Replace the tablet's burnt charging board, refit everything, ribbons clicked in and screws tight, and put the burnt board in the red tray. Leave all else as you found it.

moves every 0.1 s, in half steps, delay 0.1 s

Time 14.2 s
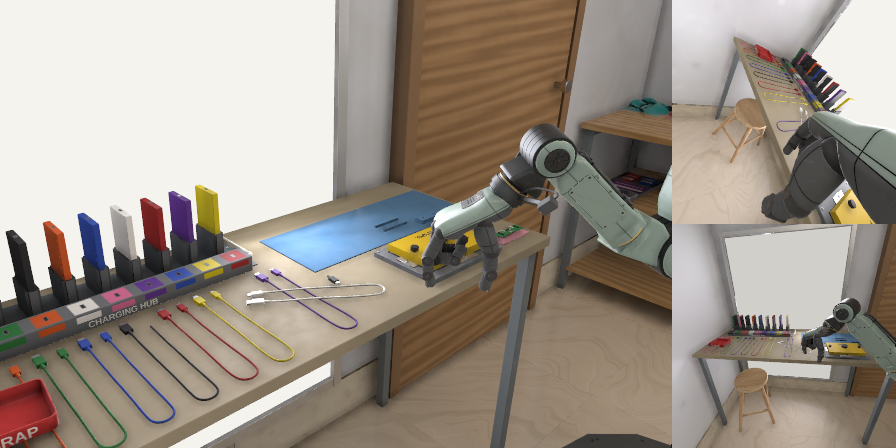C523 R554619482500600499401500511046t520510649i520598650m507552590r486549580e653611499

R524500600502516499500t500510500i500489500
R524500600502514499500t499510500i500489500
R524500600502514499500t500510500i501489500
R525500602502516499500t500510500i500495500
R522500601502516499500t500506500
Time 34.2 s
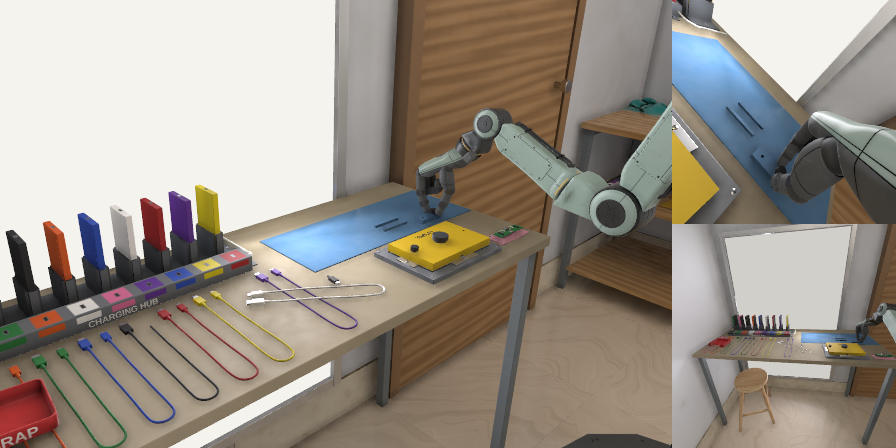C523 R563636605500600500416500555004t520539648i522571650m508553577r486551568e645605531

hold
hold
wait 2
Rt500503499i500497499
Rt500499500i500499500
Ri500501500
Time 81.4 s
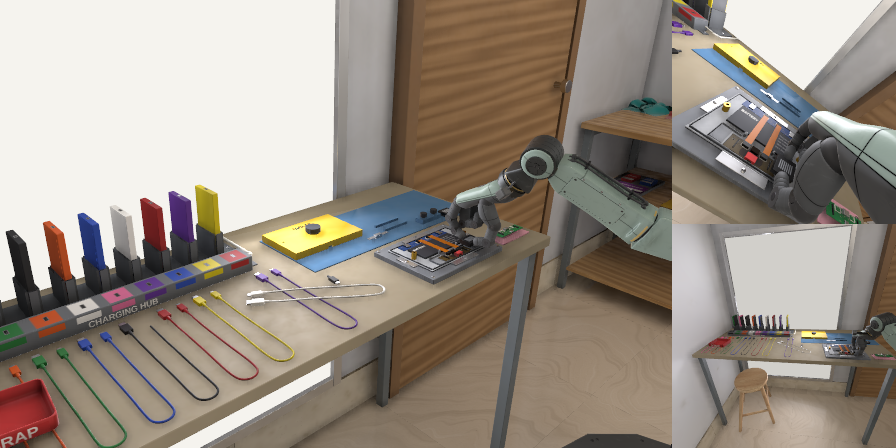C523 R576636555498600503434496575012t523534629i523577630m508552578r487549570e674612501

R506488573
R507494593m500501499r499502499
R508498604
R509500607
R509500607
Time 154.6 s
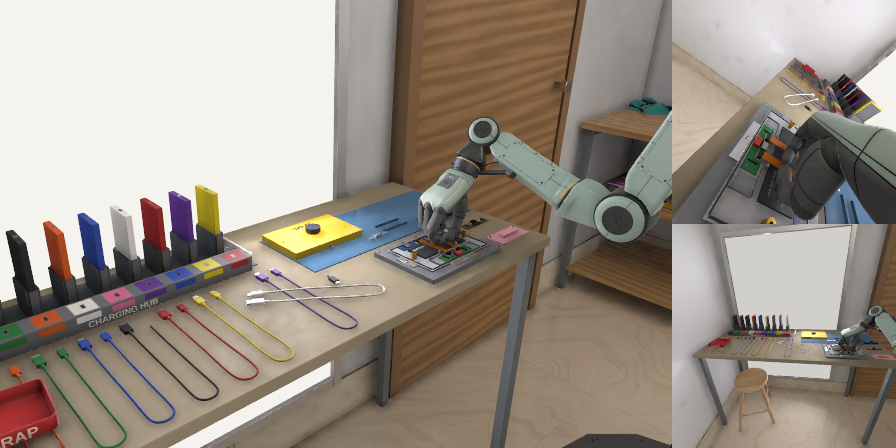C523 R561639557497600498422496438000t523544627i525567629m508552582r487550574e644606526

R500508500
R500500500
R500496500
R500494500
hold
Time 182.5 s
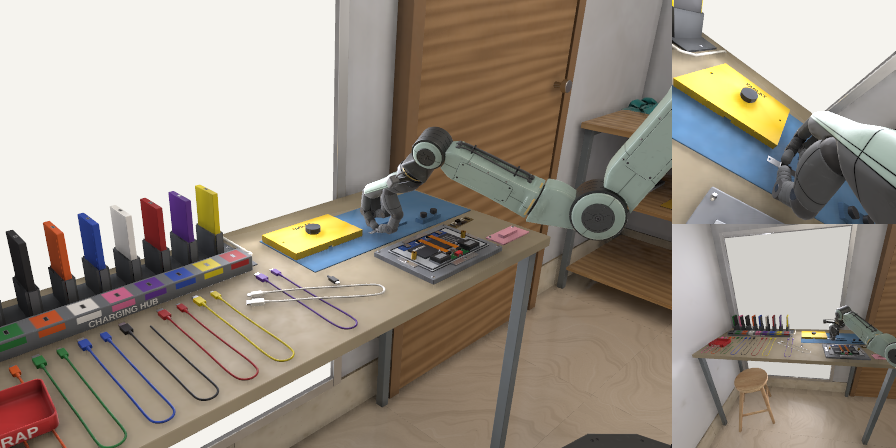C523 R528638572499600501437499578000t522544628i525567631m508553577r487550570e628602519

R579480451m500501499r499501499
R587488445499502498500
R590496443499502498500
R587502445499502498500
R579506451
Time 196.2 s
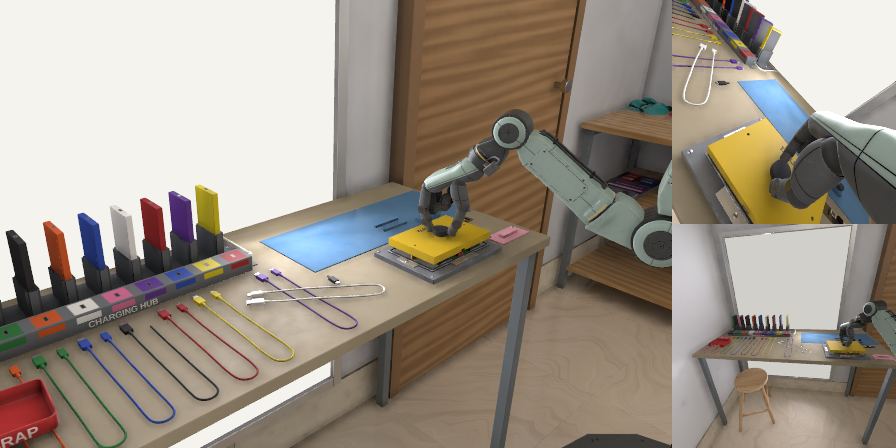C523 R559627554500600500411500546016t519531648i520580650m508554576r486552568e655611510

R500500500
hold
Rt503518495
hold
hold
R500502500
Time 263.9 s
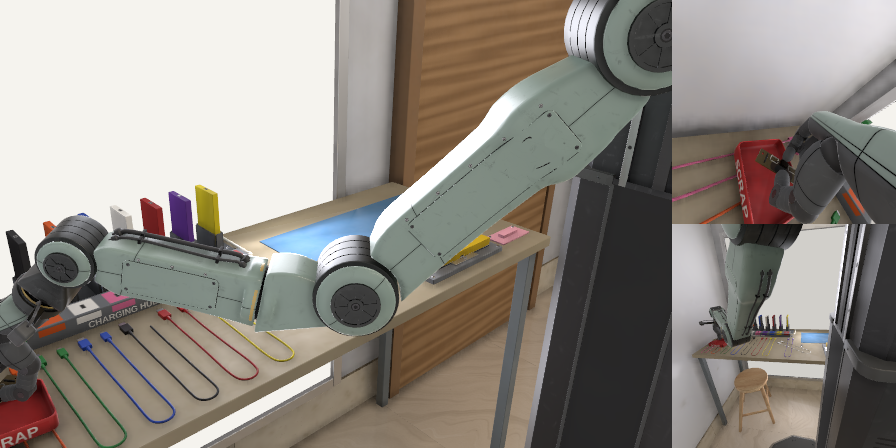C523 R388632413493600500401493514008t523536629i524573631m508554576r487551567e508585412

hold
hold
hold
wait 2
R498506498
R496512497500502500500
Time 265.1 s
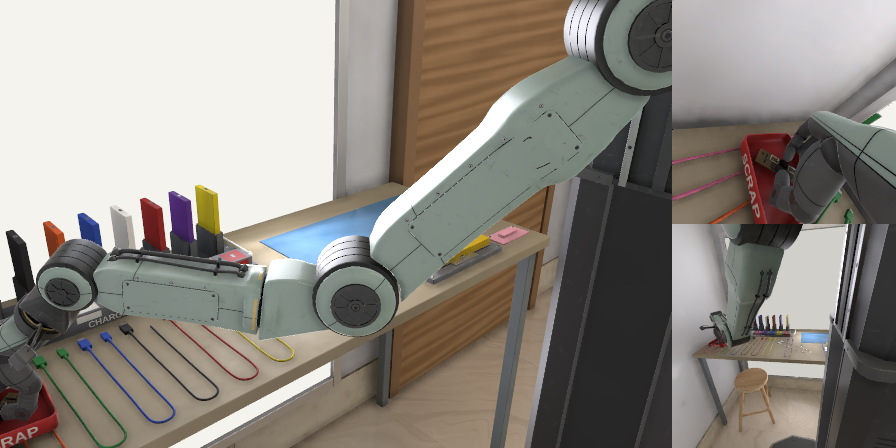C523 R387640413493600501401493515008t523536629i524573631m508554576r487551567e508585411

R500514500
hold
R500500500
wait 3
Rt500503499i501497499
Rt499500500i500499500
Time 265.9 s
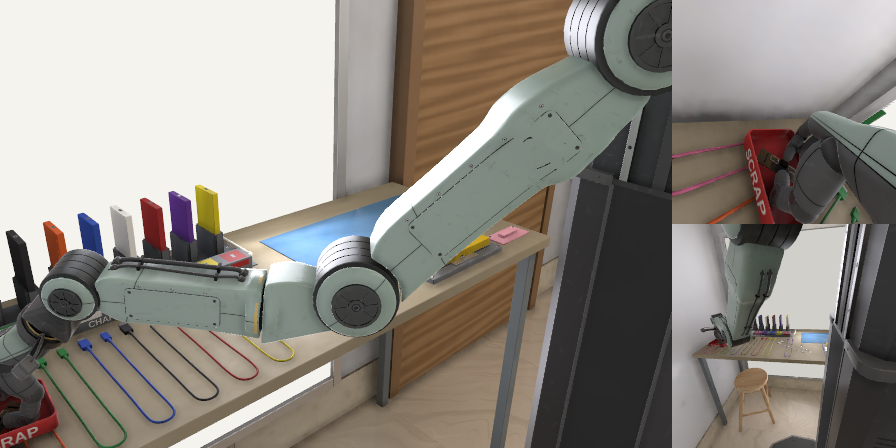C523 R387643413492600501401492515008t523536629i524573631m508554576r487551567e508585411

Rt500499500i500501500
hold
R500496500t501498500i500502500
R500490500t500496500i499505500m500499504r500499504
R500482500t499498500m500500507r500499506
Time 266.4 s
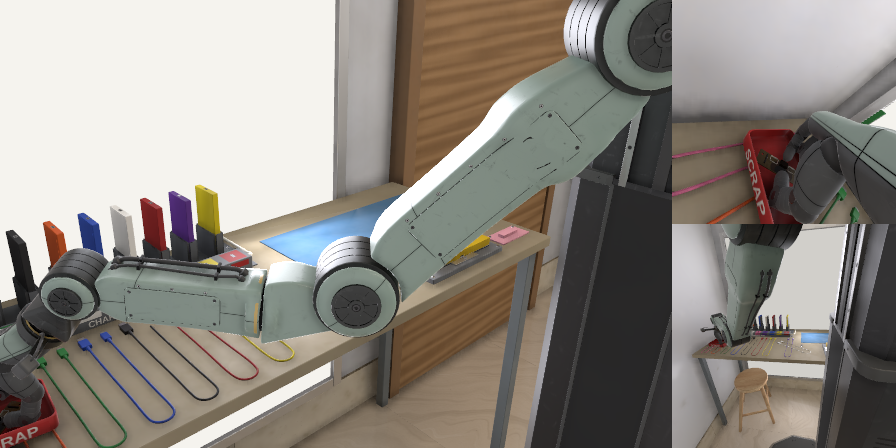C523 R387642413492600501401492515011t523534629i524575631m508554576r487551568e508586411

R500474500m500500507r500499506
R500468500t500501500m500500507r500499506
R500464498m500499506r500499506
R504462499m500499505r500499504
R510460500m500500502r500499502
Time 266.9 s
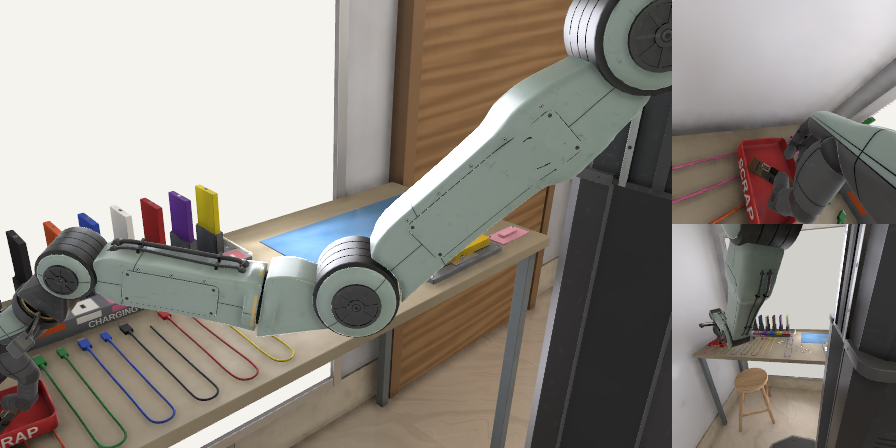C523 R387634413492600501401492515013t522533629i523579631m508552588r487549578e508586411

R524460501m500500501
R538462502r500500501
R546470503
R546474503
R532482502
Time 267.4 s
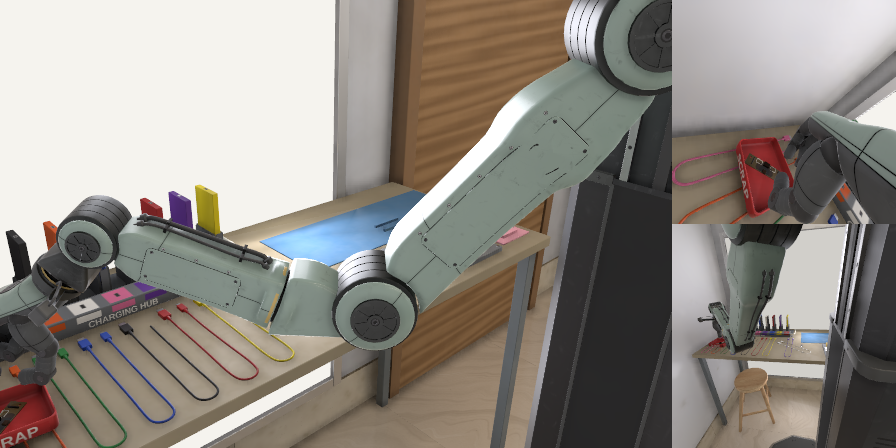C523 R395624413492600501401492515013t522533629i523579631m508552589r487549580e514590411

R516488501
hold
R502500500
hold
hold
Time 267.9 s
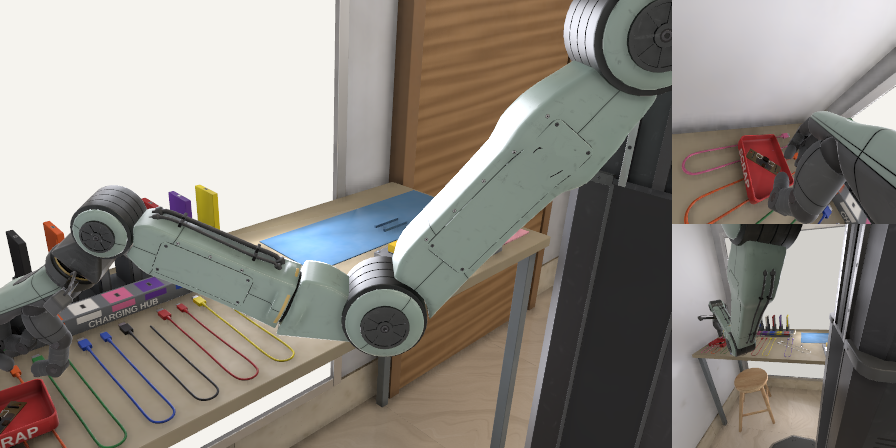C523 R400621413492600501401492515013t522533629i523579631m508552589r487549580e517593411

hold
hold
hold
hold
hold
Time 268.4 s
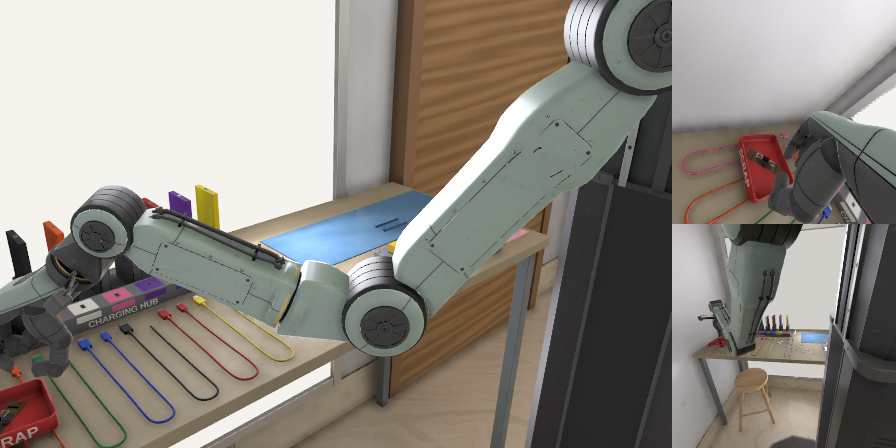C523 R400621413492600501401492515013t522533629i523579631m508552589r487549580e517593411

done
